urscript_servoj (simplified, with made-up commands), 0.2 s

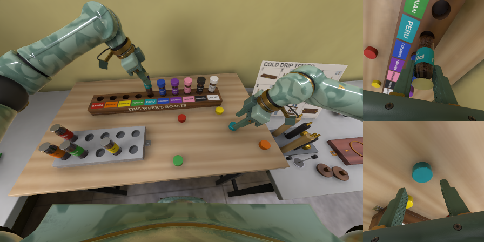R joints 79 67 -78 125 -121 82 148, 433 -225 55, 15 31 -94, -91 41 0, 53. L joints 90 35 -71 84 121 -101 4, 588 143 131, 10 -33 -94, 96 27 1, 29. Torso joints 279. Base. Head 0 56. Camera 162 0 452, 56 0 -83, 0 -100 0
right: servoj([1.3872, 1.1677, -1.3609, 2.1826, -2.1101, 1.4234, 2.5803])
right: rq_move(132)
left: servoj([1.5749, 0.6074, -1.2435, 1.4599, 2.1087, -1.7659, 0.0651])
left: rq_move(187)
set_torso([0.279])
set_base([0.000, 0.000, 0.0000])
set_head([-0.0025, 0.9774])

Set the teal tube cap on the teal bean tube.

right: servoj([1.3602, 1.1657, -1.3700, 2.1753, -2.1261, 1.3961, 2.5854])
left: servoj([1.5546, 0.6055, -1.2427, 1.4557, 2.0874, -1.7492, 0.0502])
left: rq_move(207)
set_base([0.000, 0.000, 0.0001])
